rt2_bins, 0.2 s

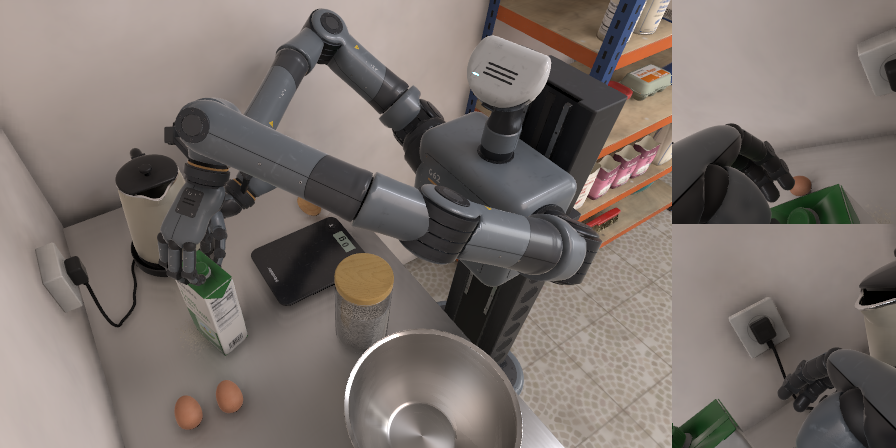R 629 -138 149, 54 69 -48, 78 -62 -1, 74, tips 17 1 124, 28 92 125, 6 92 124, -17 92 121. L 632 -65 232, -1 0 -100, -82 -57 1, 40, tips 17 -18 124, 26 -75 124, 6 -75 125, -15 -75 121. Camera 681 470 830, -34 -59 -73, -86 51 -1

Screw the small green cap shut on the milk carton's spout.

0 128 128 129 128 128 128 57 128 128 128 128 128 128 128 128 128 128 128 128 128 128 129 128 127 143 148 128 128 128 128 128 128 128 128 128 128 128 128
